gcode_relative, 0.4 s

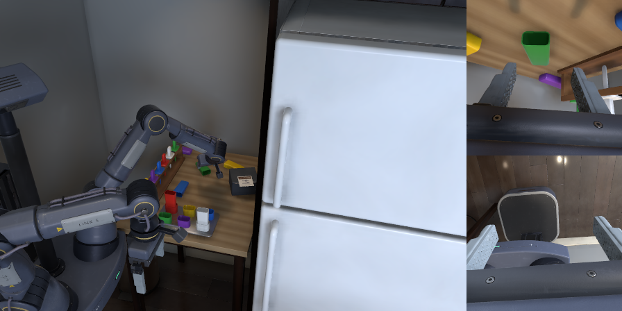R 418 -155 332, 0 0 -100, 0 -100 0, 110. L 331 662 95, -36 56 -74, -84 -54 1, 63. Base. Camera 743 -785 1114, -17 82 -54, 98 22 3

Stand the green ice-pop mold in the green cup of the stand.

T1 G91 G1 X0.0 Y0.4 Z0.0
T2 G91 G1 X-24.9 Y57.3 Z-29.5 A1.0 B0.5 C5.7 S62.5
